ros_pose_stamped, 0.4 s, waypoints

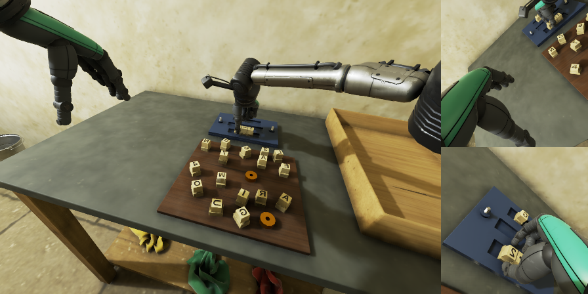R 766 -188 38, 1 -4 -100, 92 -39 3, 19, tips 15 23 124, 15 71 126, 6 43 73, -10 40 63, -22 40 58. L 581 139 196, 0 0 -100, -88 48 0, 96, tips 15 12 123, 21 -106 124, 4 -106 125, -13 -107 122, -28 -104 102. Base. Head -10 14. Camera 261 -17 326, 79 -18 -59, -17 -98 7
right_pose: {position: {x: 0.7659, y: -0.1884, z: 0.0379}, orientation: {x: 0.834, y: 0.551, z: -0.007, w: 0.021}}
right_gripper: {position: 0.0193}
right_thumb: {thumb_x: 0.0153, thumb_y: 0.0227, thumb_z: 0.1244}
right_index: {index_x: 0.0154, index_y: 0.0710, index_z: 0.1259}
right_middle: {middle_x: 0.0063, middle_y: 0.0429, middle_z: 0.0730}
right_ring: {ring_x: -0.0102, ring_y: 0.0405, ring_z: 0.0632}
right_little: {little_x: -0.0219, little_y: 0.0396, little_z: 0.0578}
left_pose: {position: {x: 0.5812, y: 0.1395, z: 0.1956}, orientation: {x: 0.512, y: -0.859, z: -0.002, w: 0.001}}
left_gripper: {position: 0.0960}
left_thumb: {thumb_x: 0.0151, thumb_y: 0.0120, thumb_z: 0.1231}
left_index: {index_x: 0.0211, index_y: -0.1057, index_z: 0.1242}
left_middle: {middle_x: 0.0040, middle_y: -0.1062, middle_z: 0.1253}
left_ring: {ring_x: -0.0125, ring_y: -0.1069, ring_z: 0.1216}
left_little: {little_x: -0.0281, little_y: -0.1044, little_z: 0.1022}
base: {forward: 0.0000, left: 0.0000, turn_left: 0.000}
head: {pan: -0.182, tilt: 0.248}

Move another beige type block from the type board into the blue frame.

right_pose: {position: {x: 0.7658, y: -0.1884, z: 0.0456}, orientation: {x: 0.834, y: 0.551, z: -0.007, w: 0.021}}
right_gripper: {position: 0.0197}
right_thumb: {thumb_x: 0.0156, thumb_y: 0.0224, thumb_z: 0.1243}
right_index: {index_x: 0.0153, index_y: 0.0709, index_z: 0.1259}
right_middle: {middle_x: 0.0058, middle_y: 0.0436, middle_z: 0.0740}
right_ring: {ring_x: -0.0102, ring_y: 0.0405, ring_z: 0.0652}
right_little: {little_x: -0.0215, little_y: 0.0395, little_z: 0.0588}
left_pose: {position: {x: 0.5812, y: 0.1398, z: 0.1954}, orientation: {x: 0.515, y: -0.857, z: -0.001, w: 0.000}}
base: {forward: 0.0002, left: 0.0002, turn_left: 0.000}
head: {pan: -0.186, tilt: 0.249}
